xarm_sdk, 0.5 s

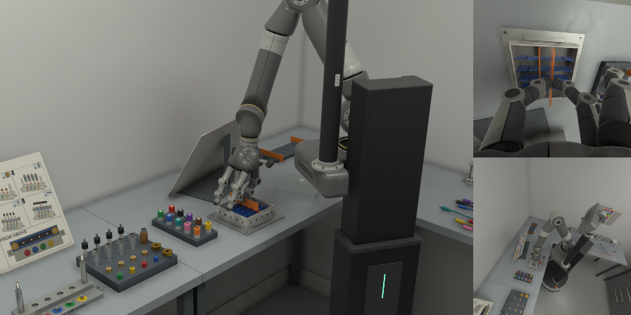R 229 311 82, -5 9 -99, -51 86 11, 0, tips 0 -11 175, 30 99 175, 0 8 177, -30 94 177. Camera -1583 871 976, 89 -26 -37, -28 -96 1
arm.set_servo_cartesian([229.3, 310.8, 82.2, 173.9, 0.3, -149.4])
arm.set_gripper_position(0)
arm.move_thumb(0.0, -11.5, 174.7)
arm.move_index(30.3, 99.2, 174.8)
arm.move_middle(0.0, 8.0, 177.3)
arm.move_ring(-30.3, 94.1, 176.5)

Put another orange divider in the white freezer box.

arm.set_servo_cartesian([229.4, 312.2, 74.4, 173.9, 0.3, -149.3])
arm.move_thumb(0.0, 3.4, 167.5)
arm.move_index(30.3, 99.5, 174.7)
arm.move_middle(0.0, -16.3, 164.0)
arm.move_ring(-30.3, 94.1, 176.4)
